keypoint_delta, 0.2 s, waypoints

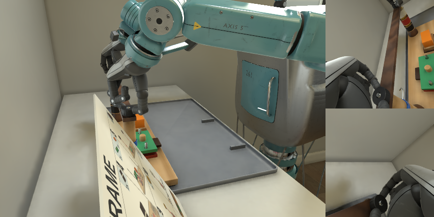R -169 196 790, -1 100 0, -76 -1 65, 13, tips 17 27 107, 17 66 108, 7 45 63. L -75 194 461, -1 100 -1, 81 0 -59, 13, tips 17 -27 107, 18 -66 108, 6 -45 63. Base. Camera 384, 0 37 93, 100 1 0

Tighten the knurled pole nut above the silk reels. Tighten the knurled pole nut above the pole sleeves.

R498501500516499519491499478t499497500i500503500m500500501 L500500499513500522490500479t500503500i500497500m500500500 B500500500
